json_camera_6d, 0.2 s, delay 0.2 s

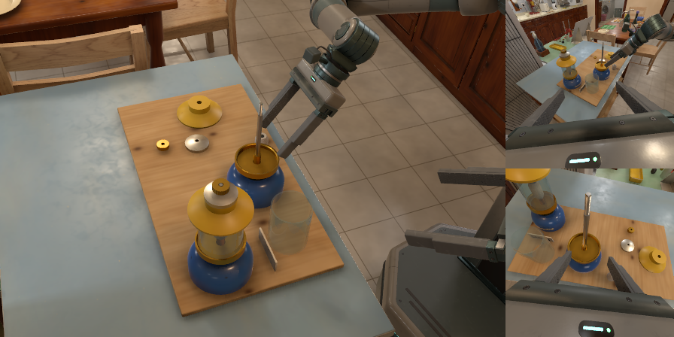R 46 -68 1154, -61 70 38, -40 -68 62, 89. L 275 57 826, -73 -3 68, 53 -65 55, 128. Camera 929, 5 -69 -73
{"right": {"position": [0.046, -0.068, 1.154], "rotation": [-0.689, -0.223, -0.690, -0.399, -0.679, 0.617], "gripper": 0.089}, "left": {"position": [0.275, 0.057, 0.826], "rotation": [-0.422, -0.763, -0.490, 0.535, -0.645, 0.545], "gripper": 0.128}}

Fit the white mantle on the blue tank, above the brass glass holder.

{"right": {"position": [0.059, -0.104, 1.245], "rotation": [-0.758, -0.271, -0.593, -0.259, -0.709, 0.656], "gripper": 0.049}, "left": {"position": [0.275, 0.056, 0.827], "rotation": [-0.421, -0.763, -0.490, 0.535, -0.645, 0.546], "gripper": 0.128}}
